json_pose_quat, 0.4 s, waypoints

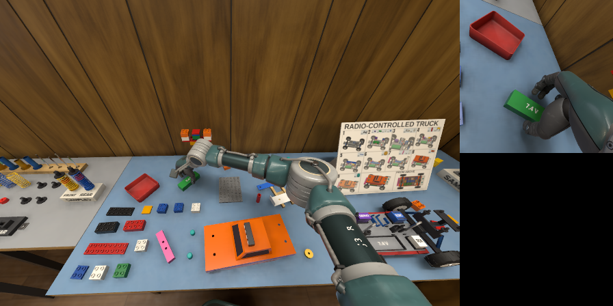R 510 285 858, 0 0 -100, 45 89 0, 51, tips 15 14 124, 24 80 125, 7 80 125, -10 40 66, -21 39 59. Base. Camera 136 17 1390, 72 15 -68, 21 -98 0
{"arm": {"position": [0.510, 0.285, 0.858], "rotation": [0.001, -0.229, -0.973, 0.002], "gripper": 0.051, "thumb": [0.015, 0.014, 0.124], "index": [0.024, 0.080, 0.125], "middle": [0.007, 0.080, 0.125], "ring": [-0.010, 0.040, 0.066], "little": [-0.021, 0.039, 0.059]}, "base": [0.000, 0.000, 0.000]}

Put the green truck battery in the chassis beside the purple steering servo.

{"arm": {"position": [0.511, 0.285, 0.845], "rotation": [0.001, -0.233, -0.973, 0.001]}}
